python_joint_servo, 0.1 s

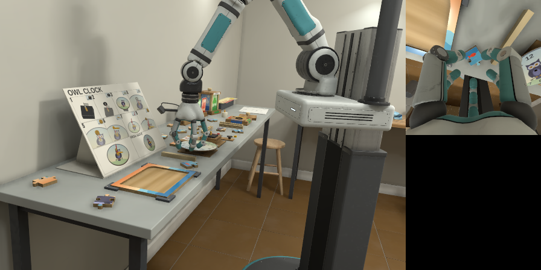R joints -5 30 122 -1 29 149, 496 37 84, 0 -1 -100, -80 -60 1, 59, tips 0 -37 147, 36 -11 146, 22 30 147, -22 30 147, -36 -11 147. Torso joints 720. Base. Camera 501 1167 388, -5 -97 -23, -100 3 6
arm.servo_j([-0.087, 0.523, 2.122, -0.017, 0.499, 2.603])
arm.gripper.move(0.059)
arm.move_thumb(0.000, -0.037, 0.147)
arm.move_index(0.036, -0.011, 0.146)
arm.move_middle(0.022, 0.030, 0.147)
arm.move_ring(-0.022, 0.030, 0.147)
arm.move_little(-0.036, -0.011, 0.147)
torso.move(0.720)
base.move(0.000, 0.000, 0.000)

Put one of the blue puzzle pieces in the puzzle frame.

arm.servo_j([-0.100, 0.609, 2.100, -0.010, 0.431, 2.650])
arm.gripper.move(0.058)
arm.move_thumb(0.000, -0.038, 0.147)
arm.move_index(0.035, -0.012, 0.146)
arm.move_ring(-0.021, 0.030, 0.147)
